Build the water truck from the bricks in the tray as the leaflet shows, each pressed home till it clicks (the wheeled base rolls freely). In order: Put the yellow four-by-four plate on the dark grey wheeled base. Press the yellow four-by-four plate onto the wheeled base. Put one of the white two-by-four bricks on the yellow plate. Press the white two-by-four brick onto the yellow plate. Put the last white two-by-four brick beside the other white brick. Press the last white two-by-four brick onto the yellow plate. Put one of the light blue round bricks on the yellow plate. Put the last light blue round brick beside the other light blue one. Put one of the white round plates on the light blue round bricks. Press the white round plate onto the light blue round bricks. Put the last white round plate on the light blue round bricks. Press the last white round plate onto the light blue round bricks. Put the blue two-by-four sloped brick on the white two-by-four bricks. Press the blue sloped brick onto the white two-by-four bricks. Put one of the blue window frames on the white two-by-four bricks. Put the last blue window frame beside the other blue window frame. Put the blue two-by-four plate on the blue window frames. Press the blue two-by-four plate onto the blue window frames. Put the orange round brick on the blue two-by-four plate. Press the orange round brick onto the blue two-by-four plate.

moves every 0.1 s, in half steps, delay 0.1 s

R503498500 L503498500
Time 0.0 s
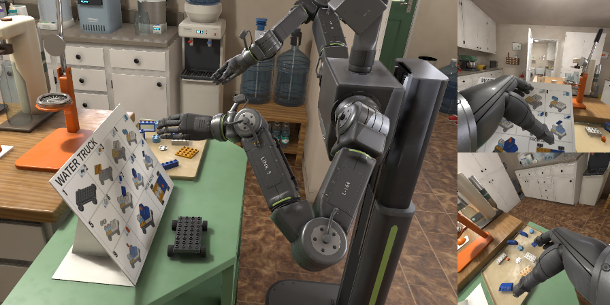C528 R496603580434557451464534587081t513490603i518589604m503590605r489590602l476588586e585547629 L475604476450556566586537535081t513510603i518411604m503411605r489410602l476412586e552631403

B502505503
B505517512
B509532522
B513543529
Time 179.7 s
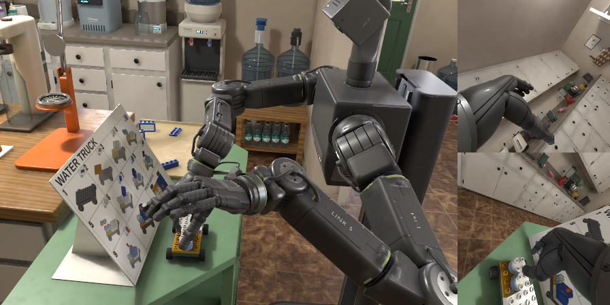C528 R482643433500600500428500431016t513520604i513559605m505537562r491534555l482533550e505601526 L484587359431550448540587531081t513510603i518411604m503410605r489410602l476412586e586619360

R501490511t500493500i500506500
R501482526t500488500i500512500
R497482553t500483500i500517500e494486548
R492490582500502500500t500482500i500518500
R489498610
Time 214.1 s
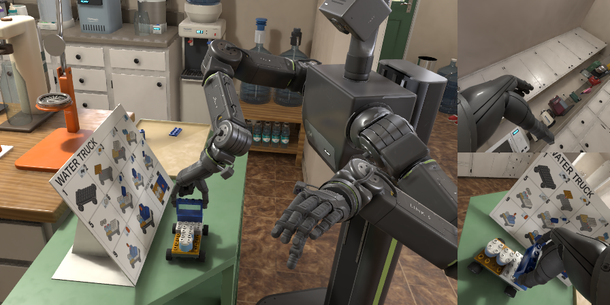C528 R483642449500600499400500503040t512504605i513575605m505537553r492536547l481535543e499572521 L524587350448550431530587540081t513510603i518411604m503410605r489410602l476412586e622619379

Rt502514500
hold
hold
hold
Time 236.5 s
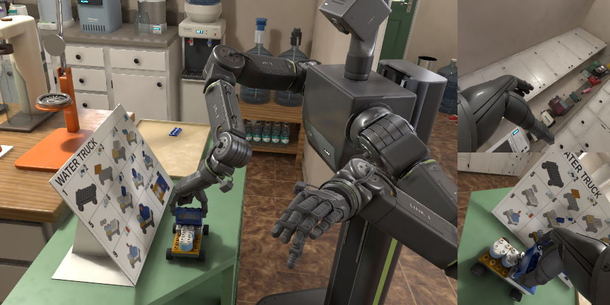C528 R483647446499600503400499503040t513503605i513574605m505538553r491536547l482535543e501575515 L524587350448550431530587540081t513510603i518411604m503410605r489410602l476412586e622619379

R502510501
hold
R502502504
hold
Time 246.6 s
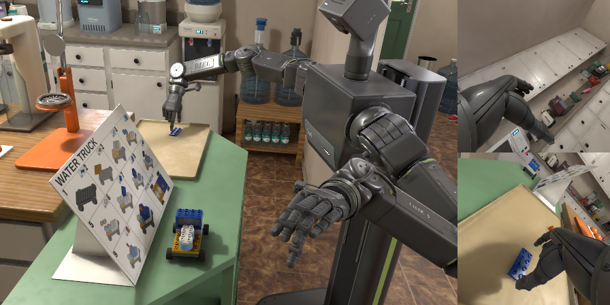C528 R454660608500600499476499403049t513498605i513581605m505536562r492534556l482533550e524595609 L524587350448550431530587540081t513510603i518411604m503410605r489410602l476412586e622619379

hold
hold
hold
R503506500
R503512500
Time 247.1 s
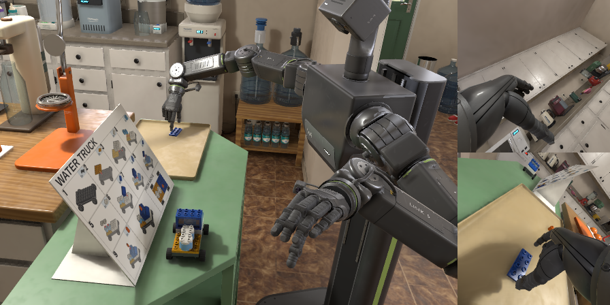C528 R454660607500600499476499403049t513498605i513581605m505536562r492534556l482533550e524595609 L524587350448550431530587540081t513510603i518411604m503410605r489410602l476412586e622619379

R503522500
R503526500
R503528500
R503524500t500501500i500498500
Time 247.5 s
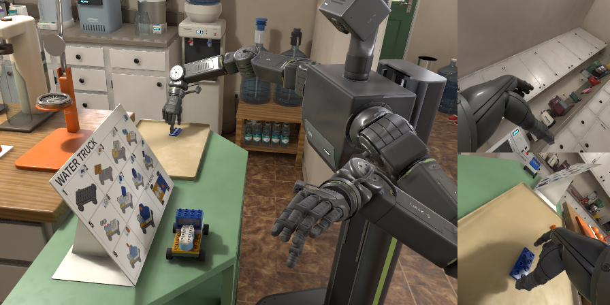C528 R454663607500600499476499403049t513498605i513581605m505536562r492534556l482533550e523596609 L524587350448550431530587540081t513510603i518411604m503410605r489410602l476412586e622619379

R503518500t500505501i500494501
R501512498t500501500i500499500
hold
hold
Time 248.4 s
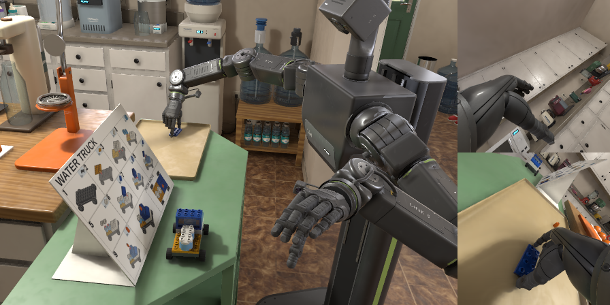C528 R454667607500600499476499403046t513499605i513579605m505536562r492534556l482533550e522598608 L524587350448550431530587540081t513510603i518411604m503410605r489410602l476412586e622619379

Rt500505500i500495500
Rt500501500i500499500
Rt500502500i500499500r500500499
Rm500500499l500500499
Ri500498500
Rr500500499
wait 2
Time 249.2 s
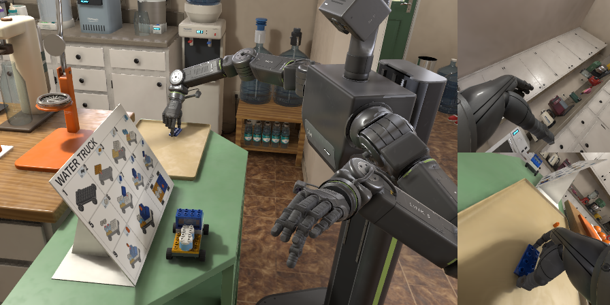C528 R454667607500600499476499403043t513500604i513575605m505536561r492534555l482533549e522598608 L524587350448550431530587540081t513510603i518411604m503410605r489410602l476412586e622619379

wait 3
R502498501
R502494501
R503490500
R503482500
R503476500
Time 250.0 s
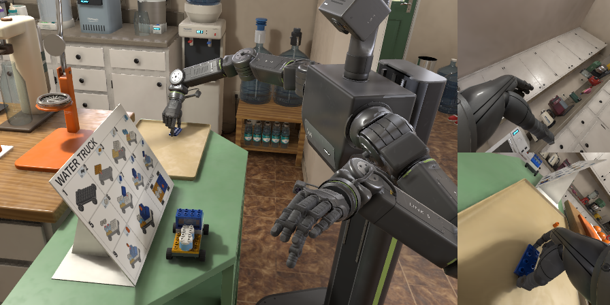C528 R454667607500600499476499403043t513500604i513574605m505536561r492534554l482533549e522598608 L524587350448550431530587540081t513510603i518411604m503410605r489410602l476412586e622619379

R503468500
R503464500
R501464498
R503468500
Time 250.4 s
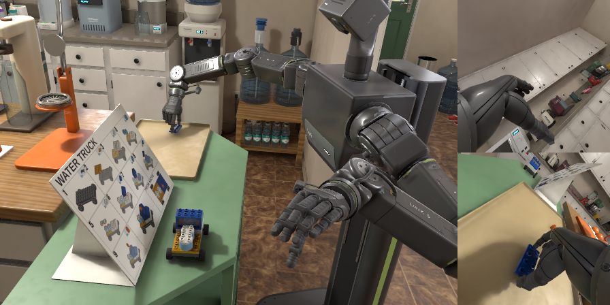C528 R454663607500600499476499403043t513500604i513574605m505536561r492534554l482533549e524596609 L524587350448550431530587540081t513510603i518411604m503410605r489410602l476412586e622619379

R501476498
R503484500
hold
hold
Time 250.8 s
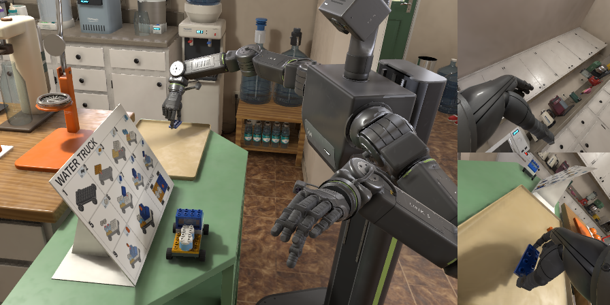C528 R454659607500600499476499403043t513500604i513574605m505536561r492534554l482533549e525595610 L524587350448550431530587540081t513510603i518411604m503410605r489410602l476412586e622619379

hold
hold
R502484494
R505472484
R510466457500506500500
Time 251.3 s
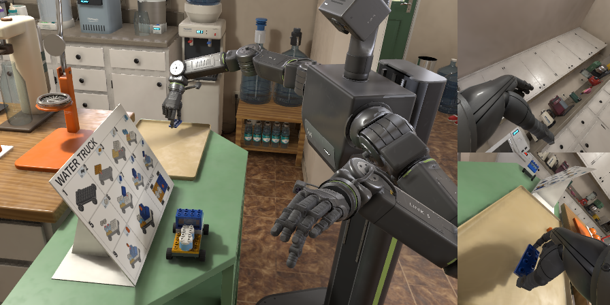C528 R454658607500600499475499403043t513500604i513574605m505536561r492534554l482533549e525594610 L524587350448550431530587540081t513510603i518411604m503410605r489410602l476412586e622619379

R515466428500514500500
R521470397500522500500
R525472375499530502500
R527474362499534502500
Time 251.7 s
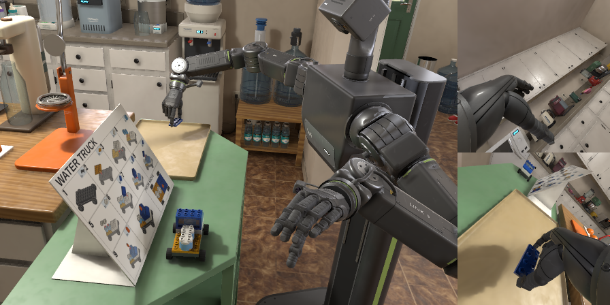C528 R456653598500600500470500405043t513500604i513574605m505536561r492534554l482533549e532592614 L524587350448550431530587540081t513510603i518411604m503410605r489410602l476412586e622619379

R528476358499538502500
R528478355499538502500
R528480355496538502500
R529480353496538502500
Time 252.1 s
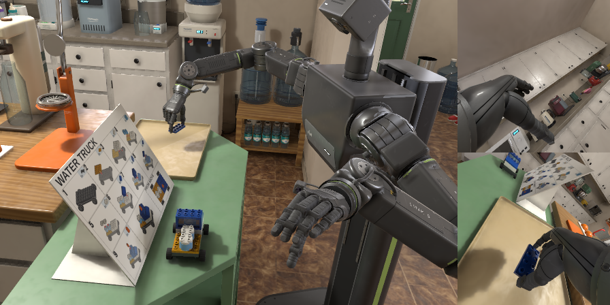C528 R460650576500600501452501413043t513500604i513574605m505536561r492534554l482533549e539592618 L524587350448550431530587540081t513510603i518411604m503410605r489410602l476412586e621619379

R529480353496538502500e474486488 Le500500500
R529480353497538500500
R528480355499538502500
R529480356499538502500
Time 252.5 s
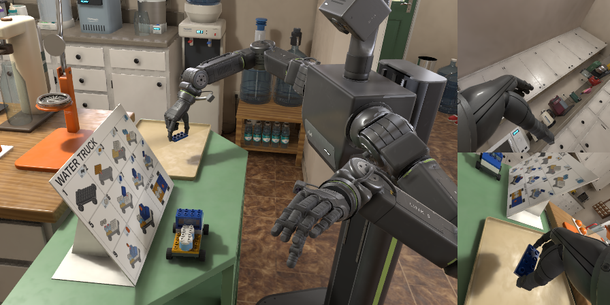C528 R464647553500600501434500425043t513500604i513574605m505536561r492534554l482533549e536590616 L524587350448550431530587540081t513510603i518411604m503410605r489410602l476412586e621619379

R529482356498538503500
R528482358496538502500
R527482357496538502500e397472408
R527480357497540500500
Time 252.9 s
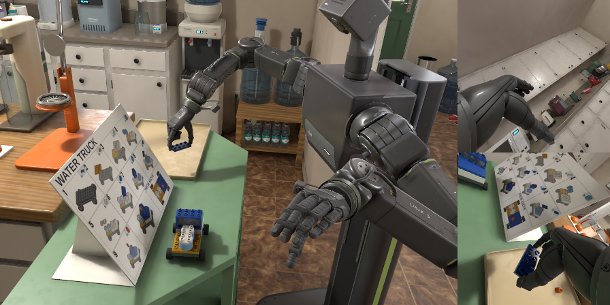C528 R468644530499600501420500440043t513500604i513574605m505536561r492534554l482533549e523587609 L524587350448550431530587540081t513510603i518411604m503410605r489410602l476412586e621619379

R527480357499540502500
R528480358499540502500
R529482356499538502500e411466343
R529482356497538500500e429442327
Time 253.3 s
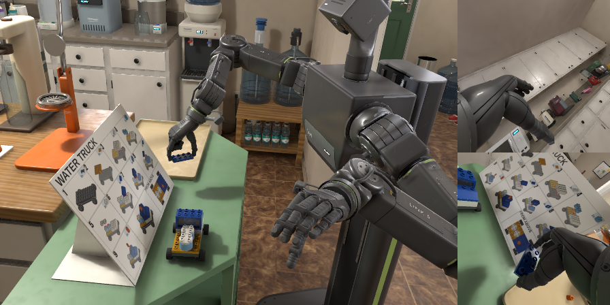C528 R472641507500600501409500458043t513500604i513574605m505536561r492534554l482533549e506583590 L524587350448550431530587540081t513510603i518411604m503410605r489410602l476412586e621619379

R529482356499538502500e450418313
R528480358499538502500e475408302
R527480359500538503500e502406297
R527480362499538502500e525416300
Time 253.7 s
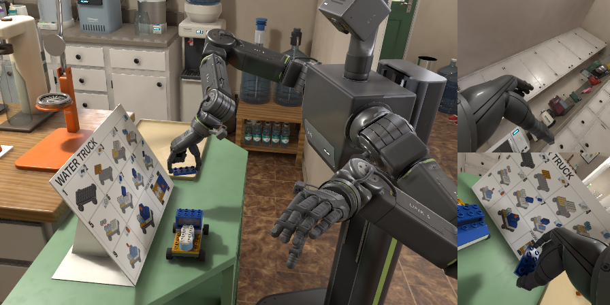C528 R476639484500600501402500478043t513500604i513574605m505536561r492534554l482533549e496572562 L524587350448550431530587540081t513510603i518411604m503410605r489410602l476412586e622619379

R526482364499536502500t499503500e534450314
R526486374499530502500
R525492388499520502500e522520376
R521502413499512502500e510542412
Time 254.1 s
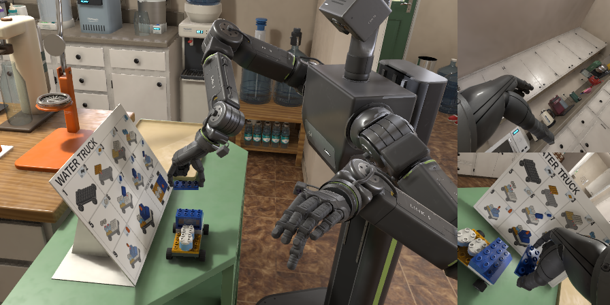C528 R480636462500600501400500498042t512501604i513575605m505536561r492534554l482533549e500562532 L524587350448550431530586540081t513510603i518411604m503410605r489410602l476412586e621619379

R515508438t501502500e502546441
R510512464e498538466
R505512484
hold
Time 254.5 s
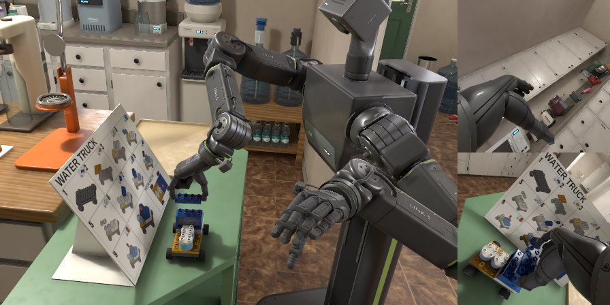C528 R482637449499600502400499503042t512501604i513575605m505536561r492534554l482533549e501568520 L524587350448550431530587540081t513510603i518411604m503410605r489410602l476412586e621619379

hold
hold
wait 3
R504500505
hold
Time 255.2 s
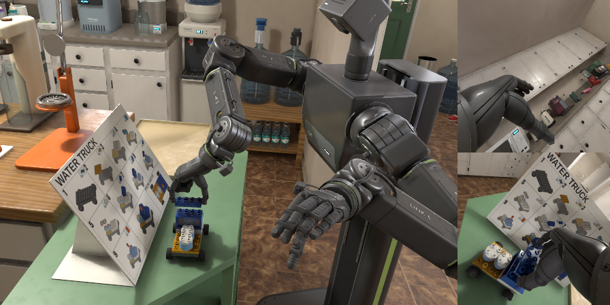C528 R482638449499600501400499503042t513501604i513575605m505536561r492534554l482533549e501569520 L524587350448550431530587540081t513510603i518411604m503410605r489410602l476412586e622619379

hold
R502498504
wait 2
R500504503
R500510503
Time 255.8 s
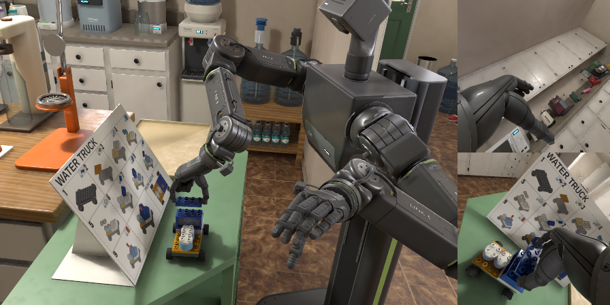C528 R482638449499600501400499503042t513501604i513575605m505536561r492534554l482533549e500569520 L524587350448550431530587540081t513510603i518411604m503410605r489410602l476412586e622619379

R502518504
R502522504502500501500
R502522504
R502520501
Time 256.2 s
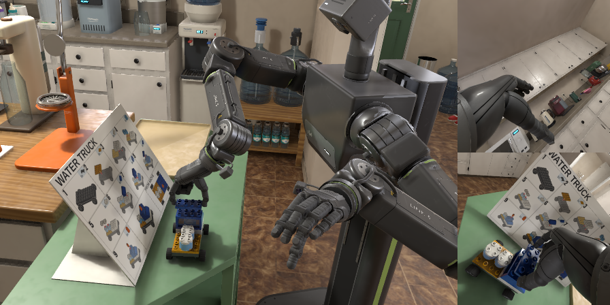C528 R482641449499600501400499503042t513501604i513575605m505536561r492534554l482533549e500571520 L524587350448550431530587540081t513510603i518411604m503410605r489410602l476412586e622619379

R502514501
hold
hold
hold
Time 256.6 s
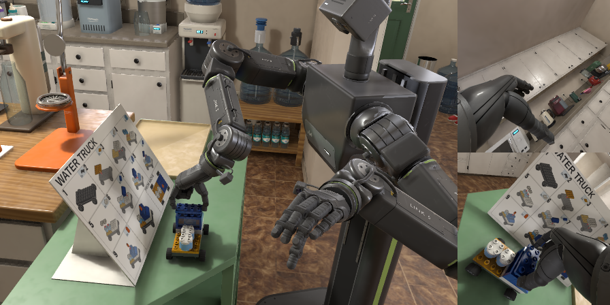C528 R482644449499600502400499503042t513501604i513575605m505536561r492534554l482533549e500572519 L524587350448550431530587540081t513510603i518411604m503410605r489410602l476412586e622619379

R502500504
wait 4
R502502501
R502504501
R500506503
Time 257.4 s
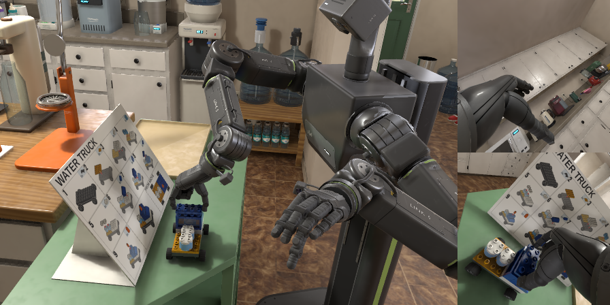C528 R482644449499600502400499503042t513501604i513575605m505536561r492534554l482533549e500573519 L524587350448550431530587540081t513510603i518411604m503410605r489410602l476412586e622619379

R500504503
R503504502
hold
R503502502
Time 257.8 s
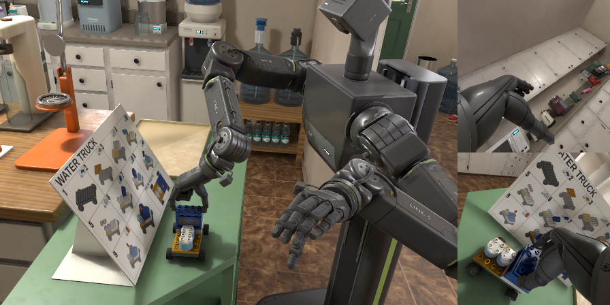C528 R482645449499600502400499503042t513501604i513575605m505536561r492534554l482533549e500573518 L524587350448550431530587540081t513510603i518411604m503410605r489410602l476412586e622619379

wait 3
Rt500501500i500499500
Rt500499500i500499500
Ri500501500
Rt500498500i500502500
Rt500497500i500503500
Rt500497500i500504500
Rt500497500i500505500m500500501r500500501
Rt500499500l500500501
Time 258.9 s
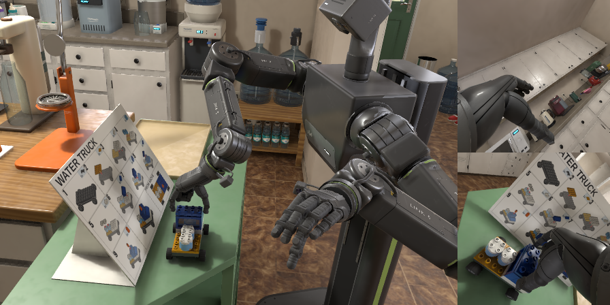C528 R482645449499600502400499503049t512497604i513580605m505536561r492534554l482533549e500573518 L524587350448550431530587540081t513510603i518411604m503410605r489410602l476412586e622619379

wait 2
R500494503
R503486502498500499500i500499500
R503480502
R503476502497500498500
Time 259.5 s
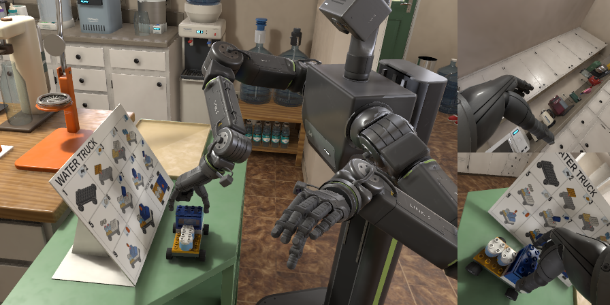C528 R482645449499600502400499503050t512497604i513582605m505536562r492534555l482533550e500573519 L524587350448550431530587540081t513510603i518411604m503410605r489410602l476412586e622619379

R503478502
hold
hold
hold
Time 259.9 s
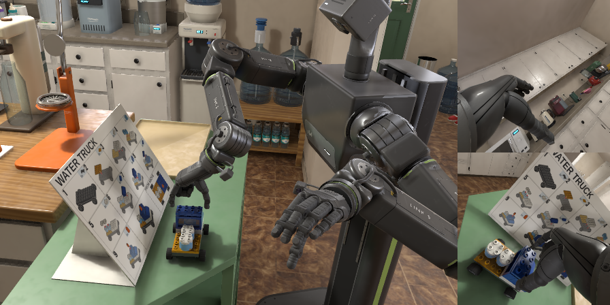C528 R483642449500600501400500503049t512497604i513581605m505536562r492534555l482533550e500572520 L524587350448550431530587540081t513510603i518411604m503410605r489410602l476412586e622619379

Rt500508500i500493500
Rt500514500i500487500
Rt500514500i500487500
Rt500513500i500487500
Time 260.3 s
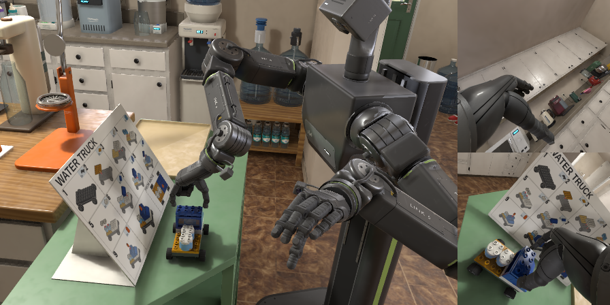C528 R483641449500600500400500503040t512503604i513575605m505536562r492534555l482533550e500572520 L524587350448550431530587540081t513510603i518411604m503410605r489410602l476412586e622619379

Rt500512500i500488500
Rt500504500i500496500
Rt501516497i501485496m500500498r500500499l501500498
Rt500499500i500498500m500500501r500500501l501499500
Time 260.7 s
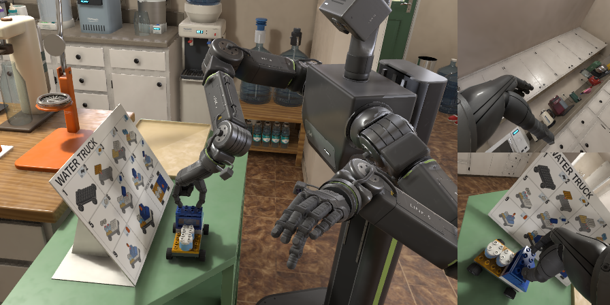C528 R483641449500600500400500503019t512517604i513560605m505536562r492534555l482533550e500572520 L524587350448550431530587540081t513510603i518411604m503410605r489410602l476412586e622619379

Rt500501501m500500501
Rt501506499i501495499m500500501r500501500
Rt502522494i503479493m500500498r500500498l500500498
Rt500502500i500499500m500501500r500500499l500501500
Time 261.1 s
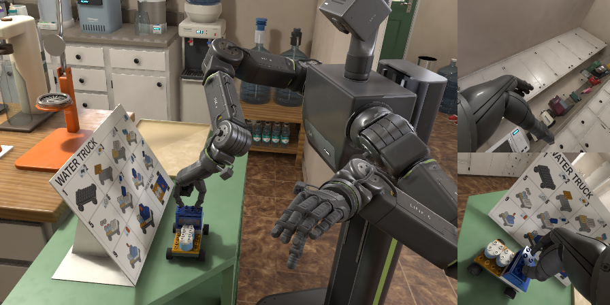C528 R483641449500600500400500503013t513521604i513556605m505536562r492534556l482532550e500572520 L524587350448550431530587540081t513510603i518411604m503410605r489410602l476412586e622619379

R500500503t499492502i498509503m500500501r500500501
R500506503i498514504l500500501
R500514503r500500501
R502518501e496522499
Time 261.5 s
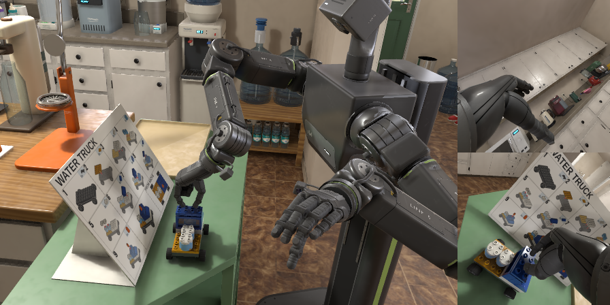C528 R483641449500600500400500503008t513525604i513554605m505537562r492534555l482533550e500572520 L524587350448550431530587540081t513510603i518411604m503410605r489410602l476412586e622619379

R503520502
R503520502
R503524502
R502530501
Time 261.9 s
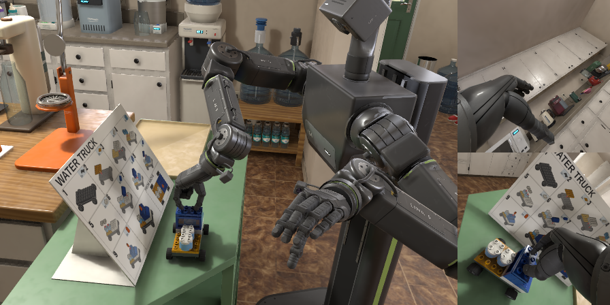C528 R483643449500600500400500504013t513522604i513557605m505536563r492534556l482533550e499574520 L524587350448550431530587540081t513510603i518411604m503410605r489410602l476412586e621619379

R502530501t500497501
hold
R502528504i500501501
Rt500496501
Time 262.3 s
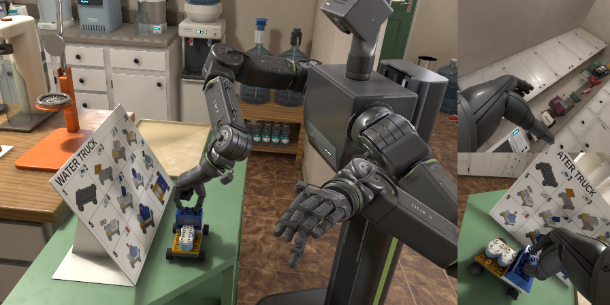C528 R483644449499600500400499504012t513522604i513557605m505536563r492534556l482533550e499575520 L525587350448550431530587540081t513510603i518411604m503410605r489410602l476412586e621619379

R502520504t500493501i500505501
R502510504t500492501
R500492503t500488501i499509500
R502472501t500484500i499513500e506474502
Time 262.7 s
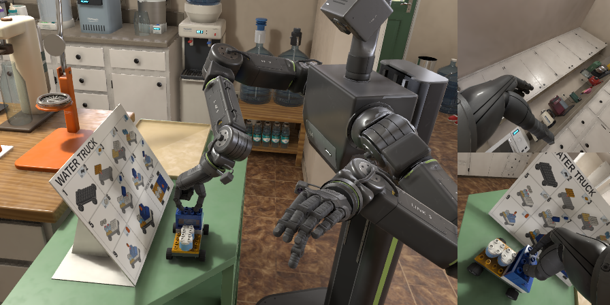C528 R483644449499600500400499504012t513522604i513557605m505536563r492534556l482533550e499575520 L525587350448550431530587540081t513510603i518411604m503410605r489410602l476412586e621619379

R503458502t500483500i499514500e509464502
R505452504t500484500i499513500e509464502
R505462504t500499500i500501500e508472503
R502474504t500506500i501496500
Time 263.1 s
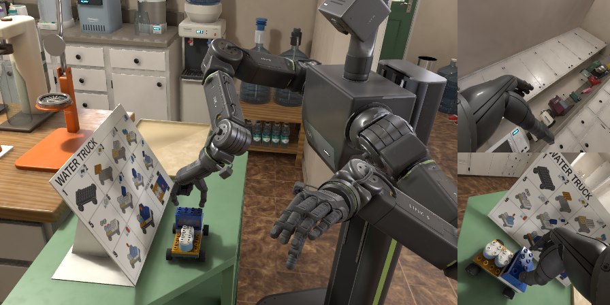C528 R483640449500600500400500503035t513506604i512570605m505536563r492534556l482533550e500571520 L524587350448550431530587540081t513510603i518411604m503410605r489410602l476412586e621619379

Ri501495500
Rt500505500i500496500
hold
hold
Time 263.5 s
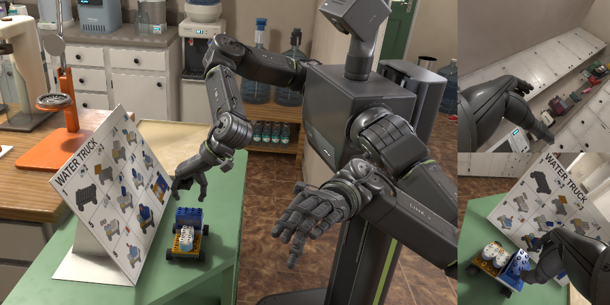C528 R483637449500600500400500503027t513512604i513567605m505536563r492534556l482533550e501569521 L524587350448550431530587540081t513510603i518411604m503410605r489410602l476412586e621619379

hold
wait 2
R500484503t500504500i500495500
R500468510e507474508
R492460534e508450529
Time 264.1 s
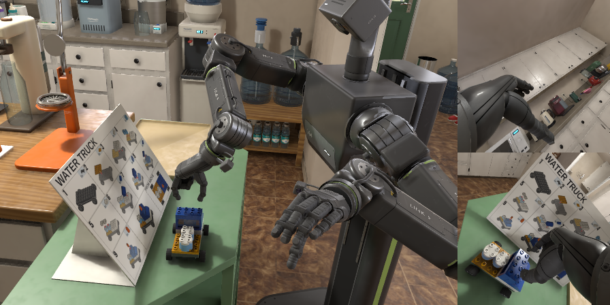C528 R483636449500600500400500503026t513513604i512565605m505536563r492534556l482533550e501568521 L524587350448550431530587540081t513510603i518411604m503410605r489410602l476412586e621619379

R483464562500496500500t499500500i500499500e512430550
R473478595t500508499i501492499m500500499r500500499e509432577
R464492619500494500500t500501500i500499500r500499500e501450601
R461506634498494499500t501506499i501494499r500500499e493472618
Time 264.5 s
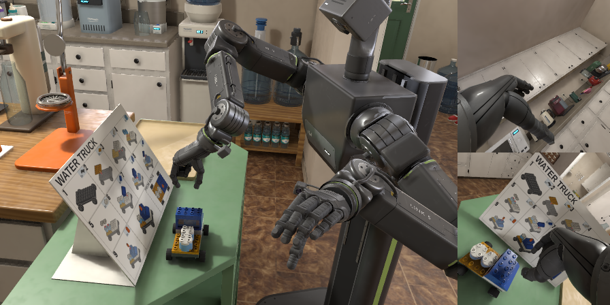C528 R480631457500600500400500502019t513517604i513560605m505536563r492534555l482533550e502559528 L524587350448550431530587540081t513510603i518411604m503410605r489410602l476412586e622619379

R460514638498494499500t500499501i500503501r500500501
R460520638500494500500m500500501
R461522636501494498500
R461522636501494498500t500499500
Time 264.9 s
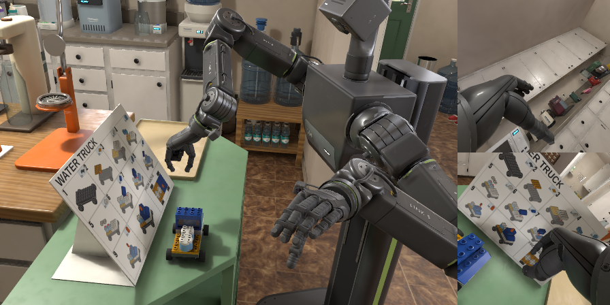C528 R474632475500600499400500499014t513520604i513558605m505536562r492534555l482533550e501556548 L524587350448550431530587540081t513510603i518411604m503410605r489410602l476412586e622619379

R460522638503494500500
R460522638500494500500e521542637
R460522638500494500500e529556640
R460522638500494500500e536578644
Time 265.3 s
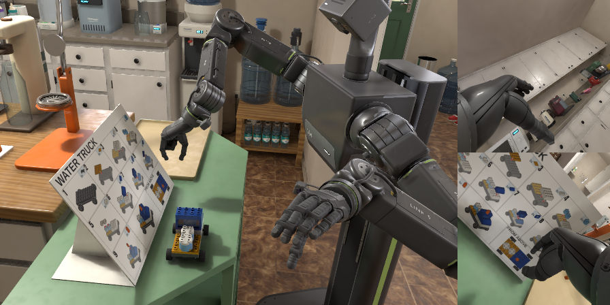C528 R467636499500600500400500495017t513519605i513560606m506536563r492534556l482533550e502560569 L524587350448550431530587540081t513510603i518411604m503410605r489410602l476412586e622619379

R460522638502494501500e547580636
R457522638502494501500e555580623
R454522639502494501500e563568609
R451522636502494501500
